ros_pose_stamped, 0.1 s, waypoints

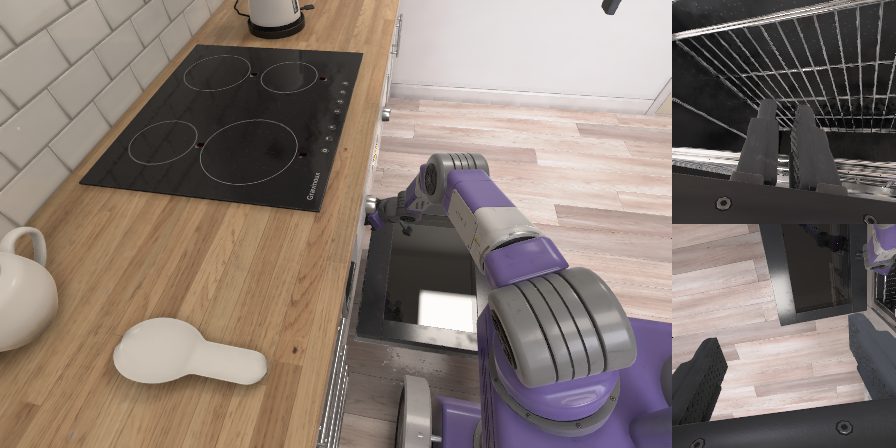R 426 58 1211, 0 0 -100, 0 100 0, 94. L 547 452 524, 32 58 -75, -88 47 0, 14. Camera -166 368 1426, 60 15 -79, 18 -98 -4
right_pose: {position: {x: 0.4257, y: 0.0578, z: 1.2110}, orientation: {x: 0.000, y: -1.000, z: 0.000, w: 0.000}}
right_gripper: {position: 0.0940}
left_pose: {position: {x: 0.5472, y: 0.4525, z: 0.5238}, orientation: {x: -0.481, y: 0.802, z: 0.181, w: 0.306}}
left_gripper: {position: 0.0145}

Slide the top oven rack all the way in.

right_pose: {position: {x: 0.4255, y: 0.0576, z: 1.2111}, orientation: {x: 0.000, y: -1.000, z: 0.000, w: 0.000}}
left_pose: {position: {x: 0.5469, y: 0.4606, z: 0.5240}, orientation: {x: -0.481, y: 0.801, z: 0.182, w: 0.306}}
left_gripper: {position: 0.0148}
